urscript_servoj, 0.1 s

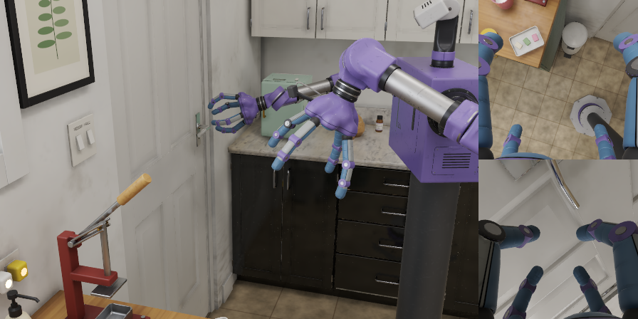R joints -13 83 102 17 -17 -25, 704 -588 1104, 96 -3 -29, -1 99 -15, 80, tips 0 -50 179, 49 0 179, 0 49 179, -49 0 179. L joints 30 91 129 -123 113 -44, 468 406 1262, 43 0 -90, 63 -72 30, 195, tips 0 110 179, 110 0 179, 0 -110 179, -110 0 179. Camera 640 1608 1716, -1 -94 -34, -100 2 -1
servoj([-0.2274, 1.4425, 1.7760, 0.3048, -0.2908, -0.4286]) # right
rq_move(151) # right
set_thumb([0.000, -0.050, 0.179]) # right
set_index([0.049, 0.000, 0.179]) # right
set_middle([0.000, 0.049, 0.179]) # right
set_ring([-0.049, 0.000, 0.179]) # right
servoj([0.5267, 1.5943, 2.2516, -2.1499, 1.9731, -0.7668]) # left
rq_move(0) # left
set_thumb([0.000, 0.110, 0.179]) # left
set_index([0.110, 0.000, 0.179]) # left
set_middle([0.000, -0.110, 0.179]) # left
set_ring([-0.110, 0.000, 0.179]) # left

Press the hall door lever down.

servoj([-0.1154, 1.3091, 1.8163, 0.5588, -0.5541, -0.7463]) # right
set_index([0.050, 0.000, 0.179]) # right
set_middle([0.000, 0.050, 0.179]) # right
set_ring([-0.050, 0.000, 0.179]) # right
servoj([0.5278, 1.5910, 2.2512, -2.1539, 1.9772, -0.7691]) # left
